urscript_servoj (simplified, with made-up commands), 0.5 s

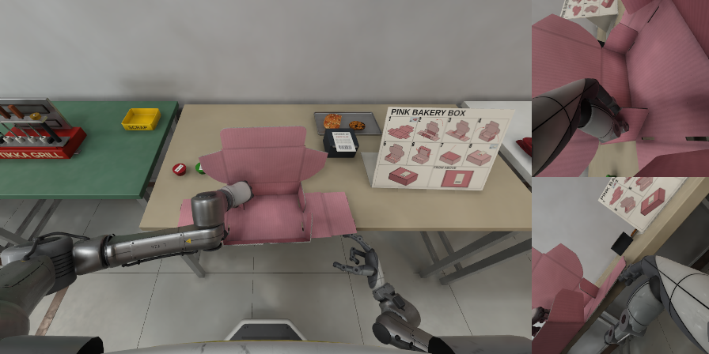R joints -10 45 -54 90 52 46 66, 404 -255 -11, 46 89 -1, 89 -46 2, 94, tips 10 -4 133, 26 106 136, 7 106 135, -11 44 71. L joints 29 40 -72 110 -8 -55 23, 565 101 57, 50 28 -82, -51 86 -2, 0, tips 18 -45 133, 21 -58 135, 2 -55 134, -11 -47 60. Torso joints 819. Base. Head 0 52. Camera 128 -2 730, 62 0 -79, 0 -100 0
right: servoj([-0.1748, 0.7787, -0.9462, 1.5670, 0.9022, 0.8089, 1.1590])
right: rq_move(24)
right: set_thumb([0.010, -0.004, 0.133])
right: set_index([0.026, 0.106, 0.136])
right: set_middle([0.007, 0.106, 0.135])
right: set_ring([-0.011, 0.044, 0.071])
left: servoj([0.5073, 0.6917, -1.2569, 1.9220, -0.1430, -0.9594, 0.3973])
left: rq_move(255)
left: set_thumb([0.018, -0.045, 0.133])
left: set_index([0.021, -0.058, 0.135])
left: set_middle([0.002, -0.055, 0.134])
left: set_ring([-0.011, -0.047, 0.060])
set_torso([0.819])
set_base([0.000, 0.000, 0.0000])
set_head([-0.0005, 0.9058])

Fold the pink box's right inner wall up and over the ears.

right: servoj([-0.2661, 0.8414, -0.7770, 1.9054, 0.8914, 0.5651, 0.7623])
right: rq_move(23)
right: set_thumb([0.009, -0.005, 0.133])
right: set_index([0.025, 0.107, 0.135])
left: servoj([0.5025, 0.6913, -1.2563, 1.9111, -0.1452, -0.9517, 0.4008])
left: rq_move(254)
left: set_thumb([0.015, -0.076, 0.117])
left: set_index([0.022, -0.041, 0.128])
left: set_middle([0.006, -0.042, 0.126])
set_base([0.000, 0.000, 0.0003])
